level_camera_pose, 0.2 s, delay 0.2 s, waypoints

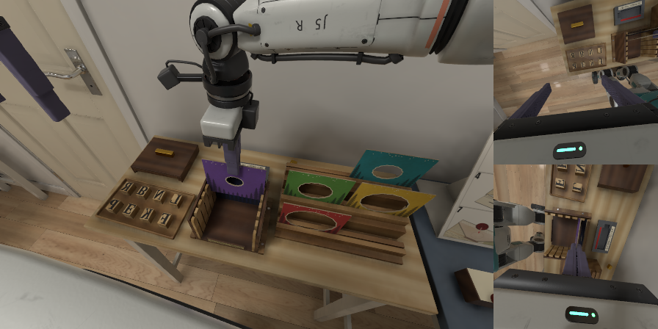R -27 337 281, 0 100 0, 22 0 98, 1. L -353 184 285, 0 100 0, 96 0 -29, 128. Base. Camera 520, 0 76 65, 100 0 0
R493584320500600500522500598001 L412546321500600500596500471128 B500500500

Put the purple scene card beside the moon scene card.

R493593320500600500522500598000
